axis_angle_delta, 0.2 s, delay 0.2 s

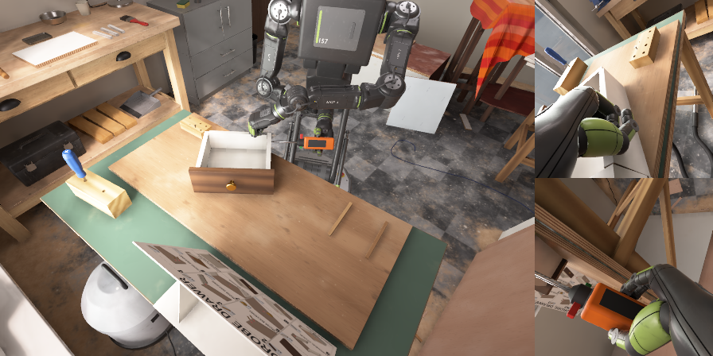R 408 2 886, 88 -5 47, 47 12 -87, 36, tips 14 22 124, 23 72 125, 6 72 125, -10 43 56, -22 42 51. L 438 -222 894, 5 -17 -98, -21 96 -17, 0, tips 35 -65 102, 21 -42 64, 6 -40 64, -10 -37 59, -22 -38 54. Base. Camera 1245 -4 1594, -65 -14 -74, -22 97 1

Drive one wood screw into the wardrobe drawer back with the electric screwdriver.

right position: 0.3 -0.6 0.1; rotation: -0.26 -0.49 -0.83 0.8; gripper: 2.1; thumb: 0.8 4.3 -1.8; index: -0.2 -2.2 -0.7; middle: 0.0 -2.3 -1.0; ring: 0.0 0.0 0.0; little: 0.1 0.0 0.0
left position: 0.1 0.7 -1.7; rotation: 0.83 0.52 0.18 2.2; thumb: 0.0 0.0 0.0; index: 0.0 0.0 0.0; middle: 0.0 0.0 -0.2; ring: 0.0 0.0 0.0; little: 0.0 0.0 0.0
base: 0.0 0.0 0.0
